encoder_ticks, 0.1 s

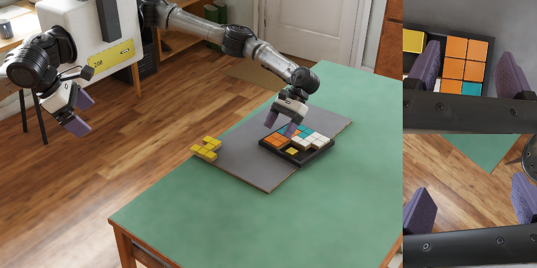R joints 80 72 -50 100 -73 93 -13, 488 -409 1122, 29 43 -86, 72 -69 -10, 94. L joints 77 19 -77 38 -61 80 -86, 695 138 870, -11 -68 -73, -99 15 0, 68. Torso joints 325. Base. Camera 1321 -914 1692, -55 61 -57, 76 65 -5
2964,2872,1483,3188,1219,3108,1902,94,2925,2266,1172,2485,1352,2963,1073,68,325,0,0,2048

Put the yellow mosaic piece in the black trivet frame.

2965,2872,1483,3187,1219,3110,1902,94,2921,2325,1155,2664,1365,2883,1186,47,324,0,0,2048
